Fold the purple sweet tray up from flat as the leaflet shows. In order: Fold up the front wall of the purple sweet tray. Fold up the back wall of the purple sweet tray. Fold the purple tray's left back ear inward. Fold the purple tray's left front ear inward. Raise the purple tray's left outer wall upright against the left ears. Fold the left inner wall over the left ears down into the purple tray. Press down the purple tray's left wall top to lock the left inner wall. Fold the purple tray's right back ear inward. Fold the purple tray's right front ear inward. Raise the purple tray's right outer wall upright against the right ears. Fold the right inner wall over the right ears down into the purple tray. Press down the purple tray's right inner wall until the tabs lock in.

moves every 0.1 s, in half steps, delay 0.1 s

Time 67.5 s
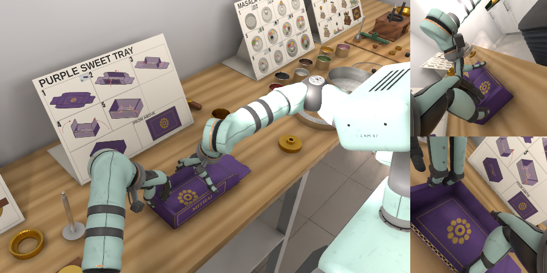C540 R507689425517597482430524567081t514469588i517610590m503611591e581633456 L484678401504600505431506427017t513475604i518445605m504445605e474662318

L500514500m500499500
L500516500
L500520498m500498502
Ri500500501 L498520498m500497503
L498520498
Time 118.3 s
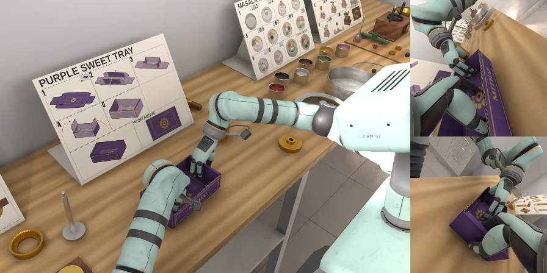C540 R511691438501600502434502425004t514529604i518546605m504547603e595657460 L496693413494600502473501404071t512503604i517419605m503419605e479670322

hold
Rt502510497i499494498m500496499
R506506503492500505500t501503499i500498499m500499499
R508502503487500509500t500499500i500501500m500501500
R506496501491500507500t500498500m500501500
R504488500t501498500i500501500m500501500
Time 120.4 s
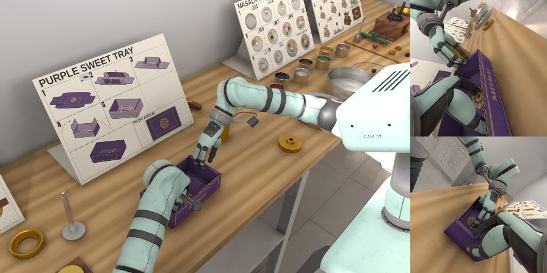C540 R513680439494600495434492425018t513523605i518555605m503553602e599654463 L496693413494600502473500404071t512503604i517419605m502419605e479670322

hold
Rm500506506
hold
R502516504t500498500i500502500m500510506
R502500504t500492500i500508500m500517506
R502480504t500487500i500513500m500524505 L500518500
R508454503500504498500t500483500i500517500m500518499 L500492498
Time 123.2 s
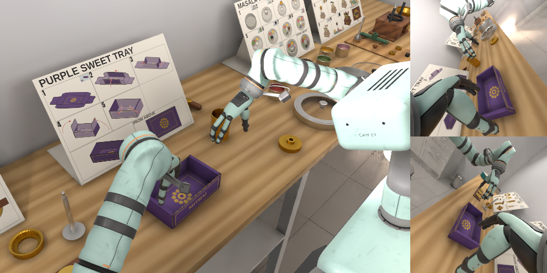C540 R528658443494600496419493442081t513489603i518587605m503590605e616640469 L491658394495600501473500404070t513502604i518420605m503419605e470646308

hold
hold
hold
hold
hold
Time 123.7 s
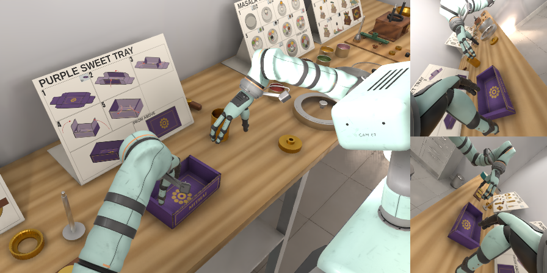C540 R528658443494600496419493442081t513489603i518587605m503590605e616640469 L491658394495600501473500404070t513502604i518420605m503419605e470646308

done
